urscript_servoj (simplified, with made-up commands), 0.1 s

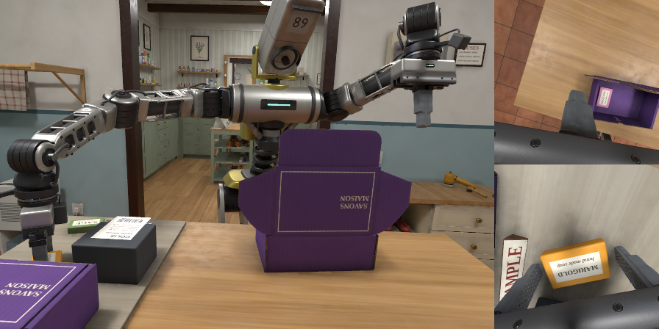R joints 86 56 -109 39 -73 74 -125, 488 -565 26, 0 0 -100, -96 -29 0, 101. L joints 123 32 -106 77 -73 86 -144, 545 178 313, 25 -3 -97, -12 -99 0, 0. Torso joints 394. Base. Camera 1132 -299 355, -96 19 -21, 19 98 3
right: servoj([1.4987, 0.9783, -1.9059, 0.6859, -1.2809, 1.2953, -2.1884])
right: rq_move(22)
left: servoj([2.1440, 0.5633, -1.8520, 1.3506, -1.2669, 1.5072, -2.5144])
left: rq_move(255)
set_torso([0.394])
set_base([0.000, 0.000, 0.0000])

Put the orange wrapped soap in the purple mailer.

right: servoj([1.4998, 0.9793, -1.9061, 0.6883, -1.2816, 1.2955, -2.1871])
right: rq_move(78)
left: rq_move(254)
set_base([0.000, 0.000, -0.0001])
